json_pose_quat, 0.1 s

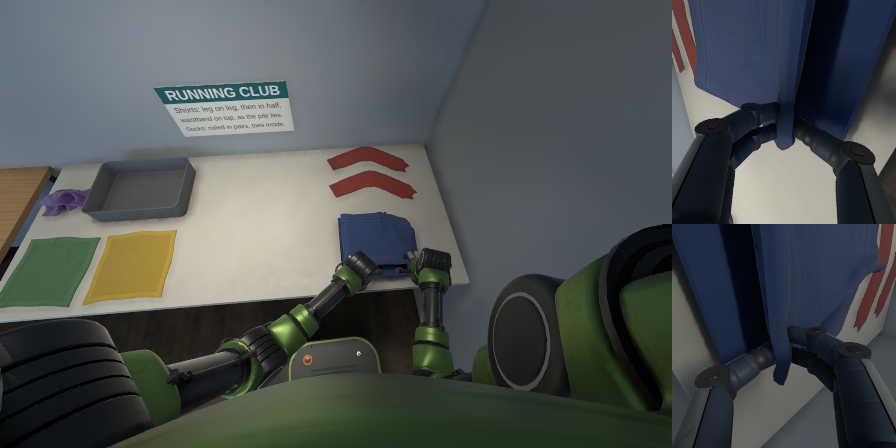R 419 -317 865, 65 -2 -76, 76 -3 65, 1, tips 0 -8 142, 12 9 145, -12 10 145. L 426 -110 865, 65 -2 -76, -76 2 -65, 2, tips 0 10 142, 12 -10 144, -12 -10 145. Base. Camera 98 -9 1781, 48 -5 -87, -11 -99 0
{"right": {"position": [0.419, -0.317, 0.865], "rotation": [0.248, 0.675, 0.652, 0.240], "gripper": 0.001, "thumb": [0.000, -0.008, 0.142], "index": [0.012, 0.009, 0.145], "middle": [-0.012, 0.010, 0.145]}, "left": {"position": [0.426, -0.110, 0.865], "rotation": [0.240, -0.655, 0.673, -0.247], "gripper": 0.002, "thumb": [0.000, 0.010, 0.142], "index": [0.012, -0.010, 0.144], "middle": [-0.012, -0.010, 0.145]}, "base": [0.000, 0.000, 0.000]}

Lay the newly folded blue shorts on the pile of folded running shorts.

{"right": {"position": [0.417, -0.318, 0.865], "gripper": 0.000, "thumb": [0.000, 0.015, 0.128], "index": [0.012, -0.012, 0.135], "middle": [-0.012, -0.011, 0.135]}, "left": {"position": [0.425, -0.109, 0.864], "rotation": [0.238, -0.655, 0.674, -0.244], "gripper": 0.000, "thumb": [0.000, -0.015, 0.128], "index": [0.012, 0.009, 0.135], "middle": [-0.012, 0.010, 0.135]}}
